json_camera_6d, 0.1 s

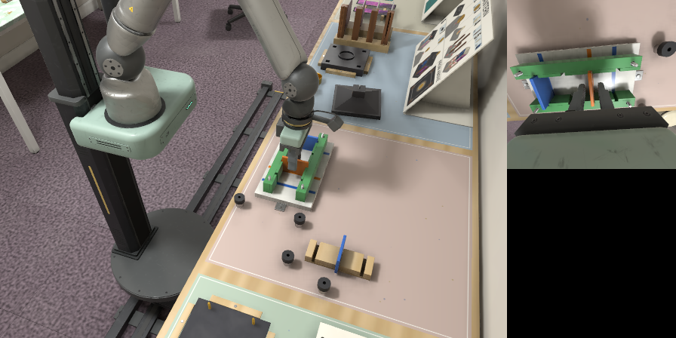R 100 -20 1009, 2 71 70, -35 66 -66, 24. Camera 754, -2 -71 -71
{"arm": {"position": [0.100, -0.020, 1.009], "rotation": [0.937, 0.233, -0.261, -0.349, 0.664, -0.662], "gripper": 0.024}}

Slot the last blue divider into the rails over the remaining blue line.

{"arm": {"position": [0.100, -0.021, 1.007], "rotation": [0.937, 0.234, -0.261, -0.350, 0.663, -0.662], "gripper": 0.024}}
